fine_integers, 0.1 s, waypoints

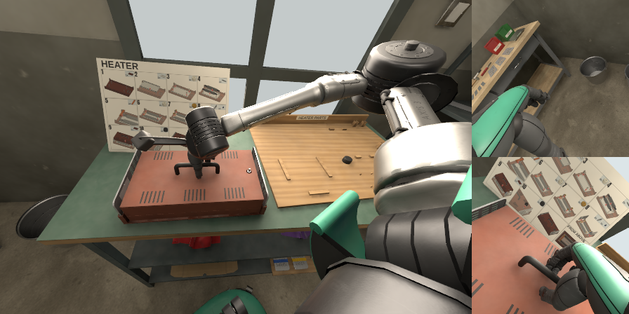R 432 -167 92, 0 3 -100, 92 -39 -2, 23, tips 15 27 124, 23 65 125, 6 65 124, -10 40 66, -22 39 60. L 375 424 167, -1 0 -100, -85 -52 1, 96, tips 15 12 123, 21 -106 124, 4 -106 125, -13 -107 122, -28 -104 102. Base. Head -35 37. Camera 136 -49 448, 55 -46 -69, -57 -82 9
43182,-16750,9195,-25925,-17203,-276,2344,1481,2676,12420,2309,6515,12482,589,6523,12439,-1005,4017,6578,-2173,3916,5966,37473,42421,16660,27410,-15329,-153,9600,1503,1203,12307,2110,-10568,12423,402,-10622,12529,-1254,-10688,12155,-2814,-10438,10222,0,0,0,-6142,6431

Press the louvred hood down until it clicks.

43074,-16734,14640,-25952,-17061,119,4095,1481,2026,12421,2390,7503,12519,676,7549,12583,-1010,4015,6585,-2151,3919,5977,37757,42415,16680,27308,-15410,-98,9600,1502,1201,12308,2110,-10567,12423,402,-10620,12530,-1254,-10691,12154,-2814,-10437,10222,43,58,1,-6023,6396
